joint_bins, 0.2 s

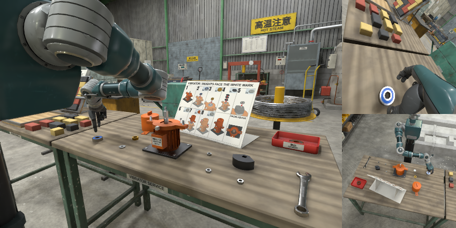R joints 68 -11 -94 84 -141 64 -124, 411 326 921, 0 0 -100, 67 74 0, 69, tips 15 5 125, 23 88 126, 6 89 125, -10 40 66, -22 39 59. Torso joints 759. Base. Camera -159 -489 1190, 82 53 -23, 53 -85 -4

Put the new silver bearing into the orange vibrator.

125 128 125 124 125 124 128 183 128 128 128 128 128 128 128 128 128 128 128 128 128 128 128 128 128 128 128
